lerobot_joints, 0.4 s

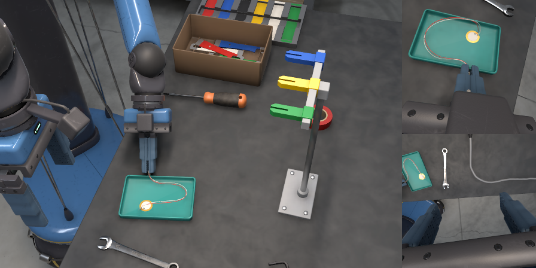R joints 0 42 77 0 -111 135, 678 -216 344, 15 0 -99, 70 -70 10, 94. L joints -21 2 68 28 -28 -38, 518 -5 25, 56 -45 -69, -63 -78 0, 4. Torso joints 820. Camera 1115 -251 903, -53 34 -78, 59 80 -5
{"right_j1.pos": 0.1, "right_j2.pos": 42.3, "right_j3.pos": 77.3, "right_j4.pos": 0.1, "right_j5.pos": -111.2, "right_j6.pos": 134.8, "right_grip.pos": 100, "left_j1.pos": -20.9, "left_j2.pos": 1.8, "left_j3.pos": 68.3, "left_j4.pos": 28.3, "left_j5.pos": -28.0, "left_j6.pos": -38.0, "left_grip.pos": 4, "t1.pos": 819.9}

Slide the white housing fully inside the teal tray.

{"right_j1.pos": 0.1, "right_j2.pos": 42.3, "right_j3.pos": 77.2, "right_j4.pos": 0.2, "right_j5.pos": -111.1, "right_j6.pos": 134.7, "right_grip.pos": 100, "left_j1.pos": -22.4, "left_j2.pos": 2.4, "left_j3.pos": 71.8, "left_j4.pos": 22.2, "left_j5.pos": -32.0, "left_j6.pos": -30.8, "left_grip.pos": 0, "t1.pos": 819.9}
